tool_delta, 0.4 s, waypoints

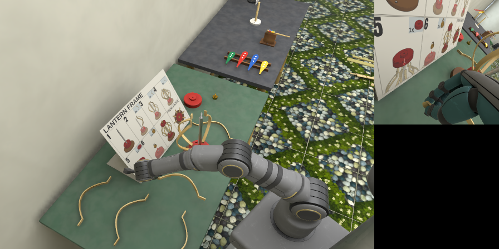R -125 988 555, -8 99 -7, 39 9 92, 0, tips 13 34 104, 21 44 105, 6 45 105. Base. Camera 1066, 0 77 64, 100 0 0

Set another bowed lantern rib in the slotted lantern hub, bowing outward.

R533533426526540478500t505528485i495485492m498486492 B500500500
